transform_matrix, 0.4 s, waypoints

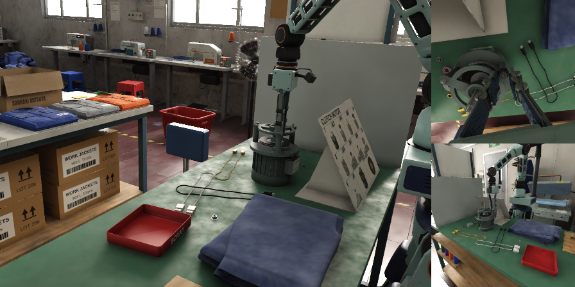R 471 -46 211, 0 0 -100, -14 99 0, 21. Base. Camera 64 1067 520, 48 -82 -31, -86 -51 5
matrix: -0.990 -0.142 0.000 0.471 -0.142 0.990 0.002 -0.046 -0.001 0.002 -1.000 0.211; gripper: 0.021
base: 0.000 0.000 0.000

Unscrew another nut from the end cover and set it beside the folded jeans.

matrix: -0.991 -0.135 -0.001 0.472 -0.135 0.991 -0.002 -0.047 0.001 -0.002 -1.000 0.212; gripper: 0.000
base: 0.000 0.000 0.001
